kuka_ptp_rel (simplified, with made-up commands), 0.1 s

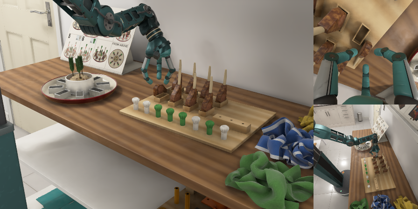R joints -13 42 50 -40 -94 -86, 597 51 938, 2 1 -100, -14 99 1, 49, tips 0 -32 152, 29 17 152, -28 16 152. Torso joints 793. Base. Camera -402 -833 1415, 68 61 -40, 66 -75 -1

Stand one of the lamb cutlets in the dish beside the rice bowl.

PTP_REL {A1 -0.02, A2 0.12, A3 -0.50, A4 -0.01, A5 0.58, A6 -0.09}
GRIP(48.7)
